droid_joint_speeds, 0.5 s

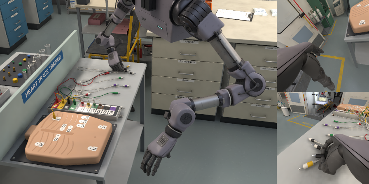R joints -45 53 64 117 -67 -103, -57 -517 2, -45 22 -87, 60 79 -11, 1, tips 15 34 108, 22 56 110, 5 44 68, -11 40 60, -27 37 55. L joints -34 37 124 15 -50 26, 329 383 140, 0 0 -100, -100 0 0, 96, tips 15 12 123, 26 -105 124, 5 -106 125, -16 -106 122, -40 -102 103. Torso joints 616. Base. Camera 852 1061 1044, -45 -69 -56, -83 55 -1

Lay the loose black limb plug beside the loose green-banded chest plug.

[-0.11, 0.08, 0.11, 0.10, 0.06, 0.01, 1.00, 0.002, 0.010, -0.006, 0.000, -0.009, -0.008, 0.000, 0.000, -0.006, 0.000, 0.002, -0.007, 0.000, 0.002, -0.004, 0.00, 0.00, 0.00, 0.00, 0.00, 0.00, 0.00, 0.000, 0.000, 0.000, 0.000, 0.000, 0.000, 0.000, 0.000, 0.000, 0.000, 0.000, 0.000, 0.000, 0.000, 0.000, 0.000, 0.000, 0.000, 0.000]
